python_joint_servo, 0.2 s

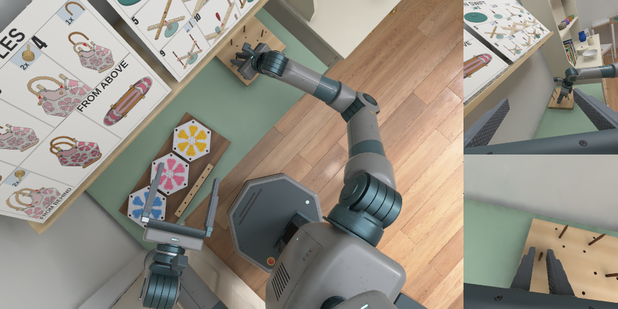R joints 4 43 0 108 -146 72 19, 606 -504 55, 59 -7 -80, -11 -99 0, 23. L joints 47 1 -16 143 -120 101 -3, 465 -63 478, 35 -89 -29, -92 -27 -27, 128. Torso joints 800. Camera 382 -136 1201, 3 -4 -100, -84 -54 -1
right.servo_j([0.069, 0.759, 0.006, 1.887, -2.550, 1.263, 0.335])
right.gripper.move(0.023)
left.servo_j([0.821, 0.009, -0.281, 2.499, -2.086, 1.765, -0.044])
left.gripper.move(0.128)
torso.move(0.800)

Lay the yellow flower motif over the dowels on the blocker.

right.servo_j([0.053, 0.780, 0.030, 1.941, -2.531, 1.299, 0.356])
left.servo_j([0.821, 0.009, -0.281, 2.500, -2.086, 1.766, -0.044])
